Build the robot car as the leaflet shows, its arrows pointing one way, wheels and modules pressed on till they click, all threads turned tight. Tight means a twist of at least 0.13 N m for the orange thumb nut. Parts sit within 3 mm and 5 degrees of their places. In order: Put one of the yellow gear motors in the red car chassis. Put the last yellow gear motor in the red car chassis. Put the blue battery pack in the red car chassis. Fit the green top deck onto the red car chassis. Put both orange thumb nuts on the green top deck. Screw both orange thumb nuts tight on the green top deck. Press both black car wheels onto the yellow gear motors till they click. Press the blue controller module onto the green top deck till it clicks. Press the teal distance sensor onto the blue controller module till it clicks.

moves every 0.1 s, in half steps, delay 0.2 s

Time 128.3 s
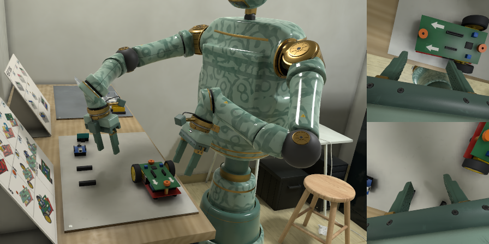C520 R451625506518598508588488455059e456559571 L514621475469594486459499591076e582580435

R417504570485434512500 L531488402
R419502567487434511500 L530488405
R429502561490440512500 L527488415
R445502547493454511500 L521490430
R463500531497470508500 L514492452
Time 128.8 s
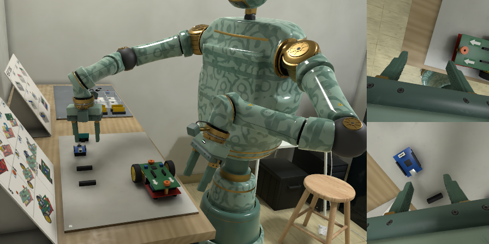C520 R428626525505600502599495515059e452562590 L522617449468594487459499591076e604568427

R480500516499486503500 L508496476
hold
R500500500500500500500
hold
hold
hold
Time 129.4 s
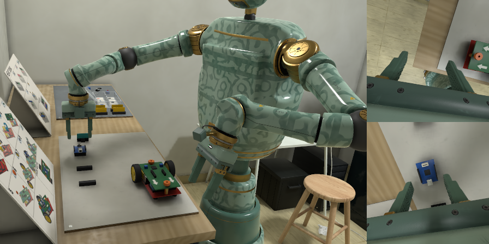C520 R421626531500600500594500534059e452563597 L524616441468594486459499591076e611563426

R502514499500498500500
R502530499
R500540500
R500540500499498503500e504512494
R500536500
R500528500
